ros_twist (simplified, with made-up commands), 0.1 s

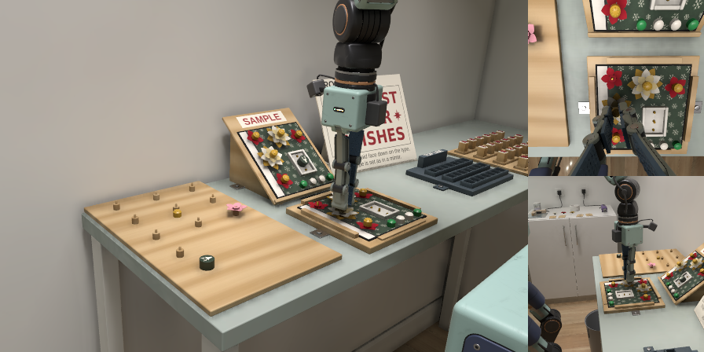R 461 -235 54, 0 0 -100, 19 -98 0, 13. Base. Camera 1 422 363, 66 -67 -34, -70 -71 4

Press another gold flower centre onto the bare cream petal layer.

twist: {linear: {x: 0.000, y: 0.000, z: 0.030}, angular: {x: -0.02, y: -0.02, z: 0.00}}
gripper: {position: 0.023}
cmd_vel: {linear: {x: 0.000, y: 0.000}, angular: {z: 0.00}}
